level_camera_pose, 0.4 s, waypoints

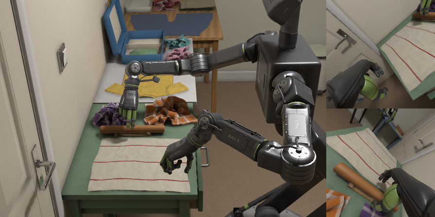R -167 982 1614, -14 99 0, -3 0 -100, 64, tips 15 7 124, 24 86 125, 6 87 125, -10 40 66, -21 39 60. L 22 914 1181, 0 100 0, 100 0 -9, 39, tips 15 -20 124, 23 -74 125, 6 -74 125, -10 -40 66, -22 -39 59. Base. Camera 1828, -2 50 87, 100 3 0
R458745654486599500497500400064t500500500i500500500m500500500r500500500l500500500 L505728545500600500600500491039t500500500i500500500m500500500r500500500l500500500 B500500500

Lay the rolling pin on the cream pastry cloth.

R458746654486599500497500400057t500505500i500495500m501495500r500500501 Lr500500499
